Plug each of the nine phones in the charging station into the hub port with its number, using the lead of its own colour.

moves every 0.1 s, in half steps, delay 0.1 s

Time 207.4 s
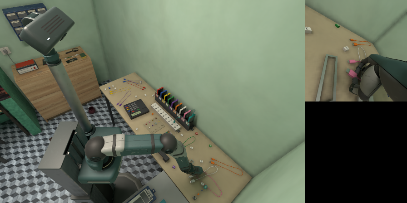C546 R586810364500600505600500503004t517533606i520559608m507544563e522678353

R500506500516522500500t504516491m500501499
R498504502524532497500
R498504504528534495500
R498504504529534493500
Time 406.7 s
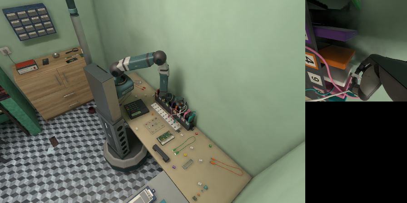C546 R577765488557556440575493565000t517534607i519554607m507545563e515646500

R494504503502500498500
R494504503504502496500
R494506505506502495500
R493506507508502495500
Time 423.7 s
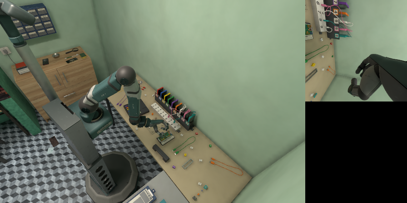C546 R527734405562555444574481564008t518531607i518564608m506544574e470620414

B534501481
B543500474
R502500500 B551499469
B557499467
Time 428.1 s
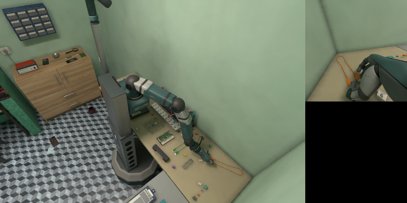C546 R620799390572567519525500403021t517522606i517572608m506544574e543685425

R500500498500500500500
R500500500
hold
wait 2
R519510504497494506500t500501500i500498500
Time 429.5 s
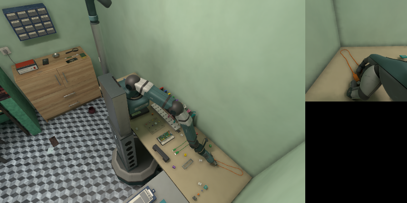C546 R628808391563574522533500406018t517524607i517570608m506544574e542697428

R500504500
Rt500505500i500495500
hold
Ri500495500
Ri501495500
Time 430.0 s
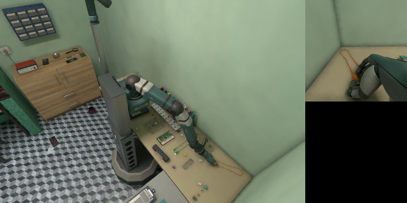C546 R628808391563574522533500406013t517527607i517567608m506543574e542697428

hold
Rt500502500
Rt501503500
Rt500501498i500496498m500500499
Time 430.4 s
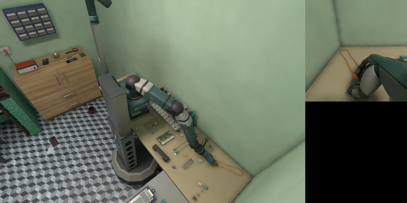C546 R628808391563574522533500406008t517530607i518562608m506543574e542697428

Rt500501498m500500498
Rt500501498m500500497
Rt500502499i500498499m500500497
R501504506500498504500t501503499i501496499m501500497
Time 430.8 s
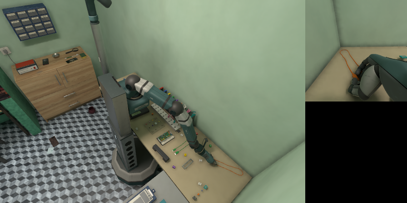C546 R628808390563574522533500406005t517532605i518559606m506543572e542697428

R503504508497494508500m501500497
R503504512494486517500t500501500i500501500m500500497
R504504516489480527500t500498502i499506502m500499504
R504504518483470534500i498507503
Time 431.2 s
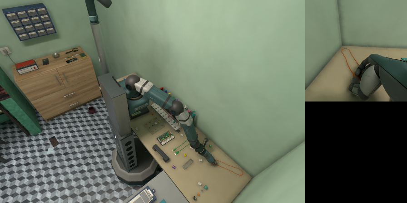C546 R628809391557579523538499408001t518534604i519556605m507544569e543695428

R504504516483470530500i498507504m500499504
R503506510492484517500i498506504m500501502
hold
hold
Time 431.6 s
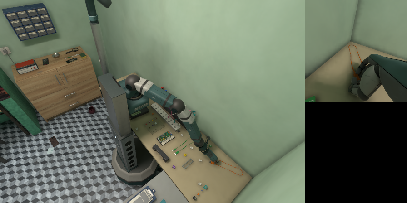C546 R628809393537590522554499416005t518532606i518561606m506543573e544693429

R502502500500500500500i499505504
hold
hold
Ri499503503
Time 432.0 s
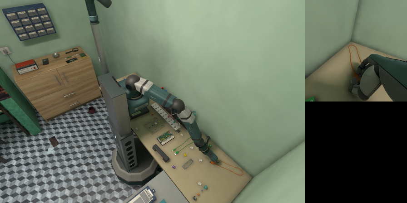C546 R628808393536590522554499416006t518532606i518563608m506543574e544692429

hold
R500506504500500502500
R499512508499496506500i499502502
R501516512495486513500
R501516514484470524500i499501502
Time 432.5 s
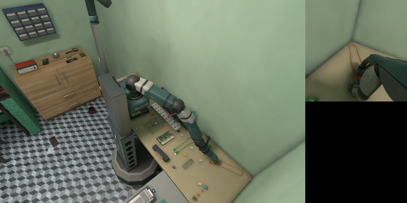C546 R628808393535591522555499417007t518532606i518564608m506543574e544692429

R499516514479460528500
R499516510486474520500i499501503
hold
hold
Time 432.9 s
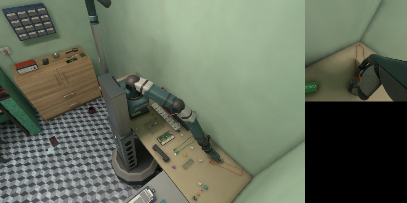C546 R628809394517597516572499431006t518532606i518562607m506543574e544693430

R497520506t499502500i499500503
R497524506t499504500i500496501
R495524509t500504500
R493524511502500504500t500503500i500496501
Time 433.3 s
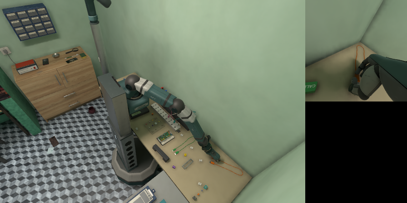C546 R628809394517597516572498431004t517533606i518560607m506543574e544693430

Rt500502500
R493522509t500502500i500498503
Rt500499499i499502502
Rt501504497i500498501m500500498
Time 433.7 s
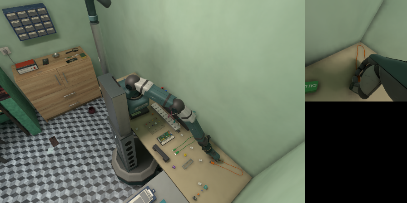C546 R628809394517597516572499431000t517537607i519554604m506543574e544694430

Rt502511493i501493498m500500497
Rt502516491i502490497m500500497
R494516505t501513493i501492498m500500498
R494512505t501509495i501495500
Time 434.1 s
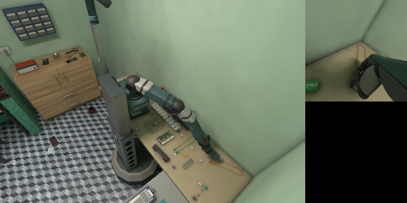C546 R628810395516597516572499431000t518540604i520551602m507543571e544694430

R494508505t500499500i499503503m500500501
R496508504t500492503i498510505m500500503
Rt499489504i497513505m500500504
Rt499492502i497513505
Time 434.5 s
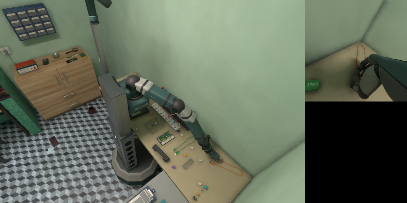C546 R628809395516597516572500431000t518539605i520553603m507543572e544693430

Ri497513505
Ri497511505
Ri497510506
Ri497509506
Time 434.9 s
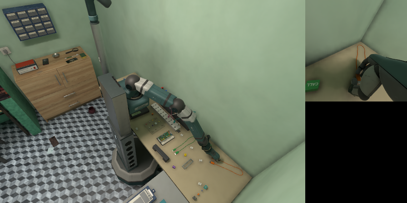C546 R628809395516597516572499431007t517531607i518562605m507543575e544693430

hold
Rt501501500i498507505
R498518504t501505500i500498502
R498522502t500505500i500497502
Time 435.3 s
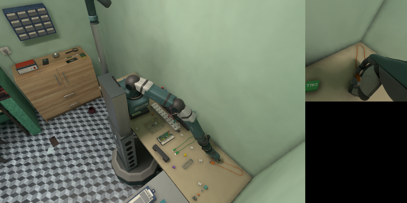C546 R628809395516597516572499431008t517531607i518565607m507543575e544693430

R496524504i500497502
Ri500497502
hold
Rt500496500
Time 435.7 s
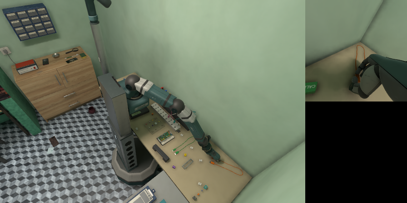C546 R629809394517597516572499431001t517536607i518560605m507543575e544694430

Ri500498503
hold
Ri500498503
Ri499499504
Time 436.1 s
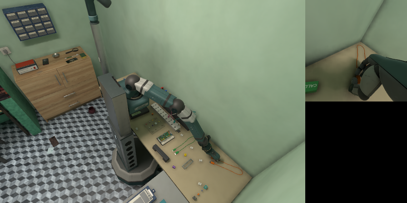C546 R628810395516597516572499431003t517532607i519556605m507543575e544694430

Ri500496501
hold
Ri500495500
Ri501495500
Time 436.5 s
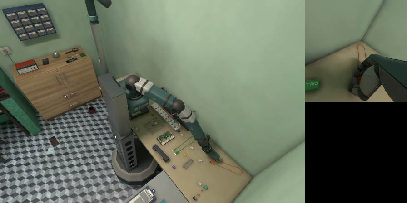C546 R628810395516597516572500431002t518532606i519555608m507543575e544695430

hold
Ri501496499
Rt500501500i500499500
Rt501508497i501494496m500500498
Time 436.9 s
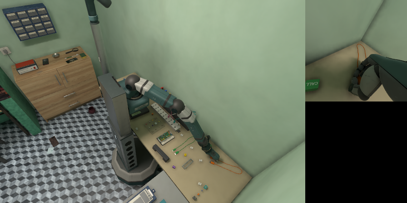C546 R628810395516597516572500431000t518532606i520550607m507543575e544695430

Rt501514494i502488492m500500497
R498502502t502517492i503485490m500500497
R496492502t502516492m500500497
R498484500t502516491i503486489m500500497
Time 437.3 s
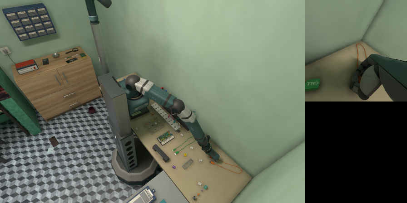C546 R628810395515597517572500431000t518537605i520547606m507544572e544694430

R500484500t502517491i503485489m500500497
Rt502517490m500500497
Ri503485488m500500497
Rt502517489m500500497
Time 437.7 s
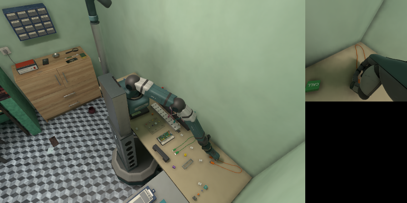C546 R628808395515597517572500431000t518538606i520547607m507544567e545691430

Rt502514492i502491492m500500497
Rt501510495i501495495m500500497
R500496500t501505497i501498497m500500497
R500490498t500501499i500501499m500500497
R500490498t500499499i500502500m500501498
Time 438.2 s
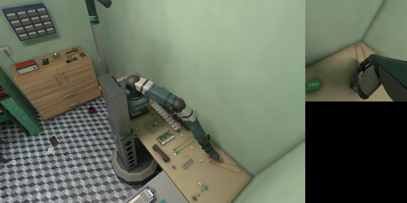C546 R628807395515597517572500431000t518539605i521549606m507544563e545690430

R500494498t500499500m500501501
Rm500500504
Rt500503499i500497499m500500505
Rt501510495i501491495
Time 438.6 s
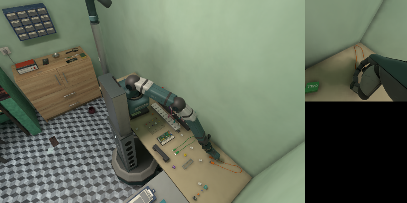C546 R628806395515597517572500431000t518538605i520551607m507544564e545689430

R496492498502504496500t501508496i501494496m500500502
R487476495505512489500t500498500i499506499m500499504
R473472491512526479500t499488501i497518501m499500506
R456480486519542468500t499483502i495521502m499500506
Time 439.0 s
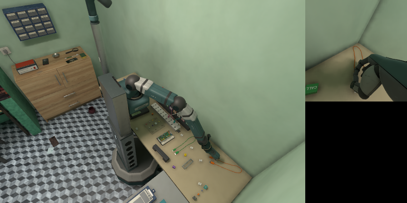C546 R627804394520597517569499428000t518539605i522550606m507544568e545686429

R450488483524548461500t500487502
R452492483524544461500
R460496486521536466500t500498500
R471498491516524476500
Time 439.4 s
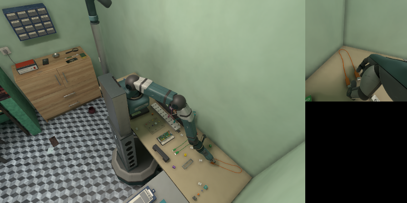C546 R618800391551584520542497409018t517524607i517570608m506544574e543679425

R481500494508514485500i500499500
R491500495505508491500
R496500498t500501500
hold
